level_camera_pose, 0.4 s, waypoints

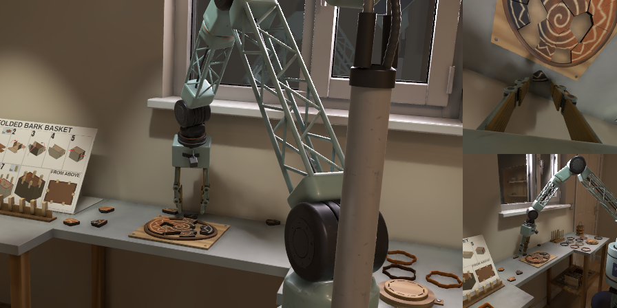R -107 544 1741, 0 96 28, -100 0 1, 60. Base. Camera 586, 1 21 98, 100 -5 0
R473636685500596528400500501060 B500500500

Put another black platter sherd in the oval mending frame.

R473638685500596528400500501043 B499500500
